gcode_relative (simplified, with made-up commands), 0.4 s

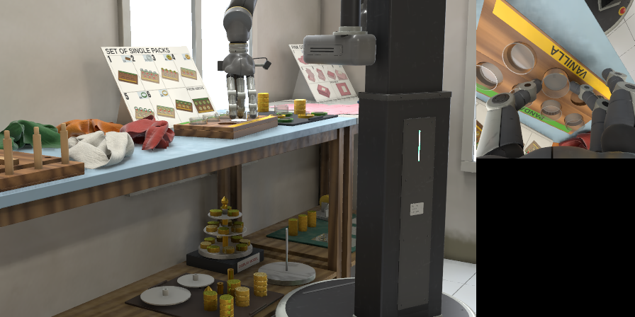R 337 281 70, 0 0 -100, -94 34 0, 49, tips 0 -37 176, 30 94 176, 0 35 178, -30 94 176. Base. Camera -1517 1248 277, 87 -45 -17, -46 -89 -1

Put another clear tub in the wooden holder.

G91 G1 X0.1 Y0.4 Z-8.3 A0.0 B0.0 C0.0 S34.3
